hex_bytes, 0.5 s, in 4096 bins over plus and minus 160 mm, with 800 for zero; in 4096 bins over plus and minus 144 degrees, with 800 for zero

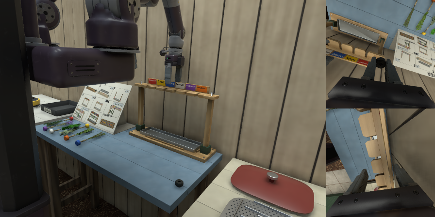R 54 129 990, -2 100 -2, 60 3 80, 74. L -156 73 1051, 17 97 18, -88 6 48, 28. Base. Camera 1277, 1 26 96, 100 -5 0

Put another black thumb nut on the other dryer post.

68654A7C88047FF7973666E87D98AB7C98435B5CF2800800800
